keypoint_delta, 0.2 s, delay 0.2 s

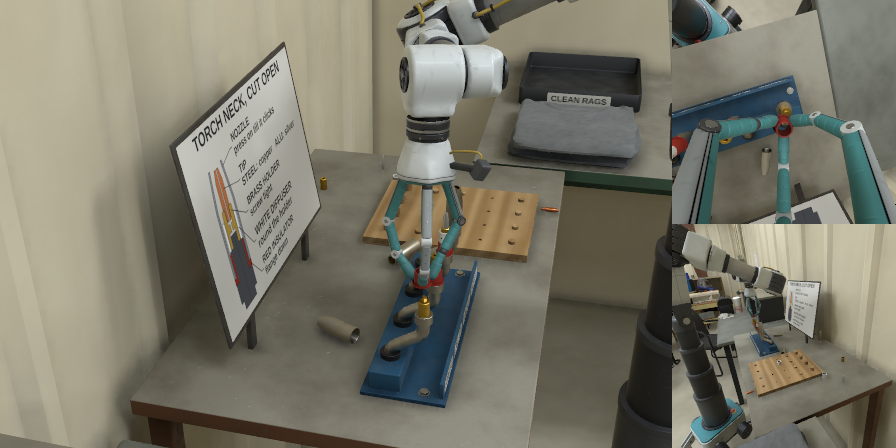R 108 684 1093, -3 99 -16, -88 -10 -46, 17, tips 0 -15 199, 12 7 199, -14 7 199. Base. Camera 869, -1 48 88, 100 2 0

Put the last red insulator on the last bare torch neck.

R507509487487499492513502506t500510497i487492495m514492495 B500500500
